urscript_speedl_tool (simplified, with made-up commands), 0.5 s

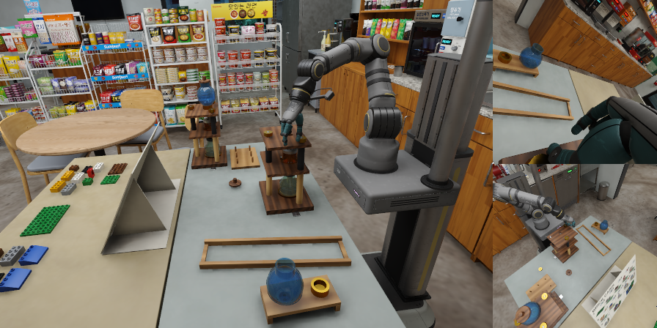R 120 346 822, 0 100 0, -71 0 -71, 15, tips 26 25 102, 12 68 105, 6 37 62. Base. Camera 615, -2 46 89, 100 5 0

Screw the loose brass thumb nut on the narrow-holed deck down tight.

speedl(in_tool([0.034, -0.053, 0.001, 0.00, 0.00, 0.00]), a=5)
rq_move(155)
set_thumb([-0.003, -0.008, 0.001])
set_index([0.000, 0.000, 0.000])
set_middle([0.000, 0.000, 0.000])
set_base([0.000, -0.001, -0.001])
